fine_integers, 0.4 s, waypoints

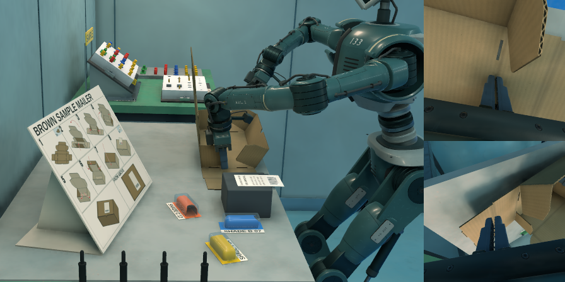R 407 -221 912, 49 37 -79, -11 92 37, 4. L 496 130 817, -15 -18 -97, -3 98 -18, 2. Base. Camera 641 1765 1398, -6 -95 -30, -100 5 4
40660,-22061,91237,-167,25563,5286,400,49634,13037,81687,253,-29793,2686,223,0,0,0

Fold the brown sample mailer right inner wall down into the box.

39274,-25099,86275,347,24289,4741,700,49497,12968,81063,257,-29712,2764,0,-32,12,3
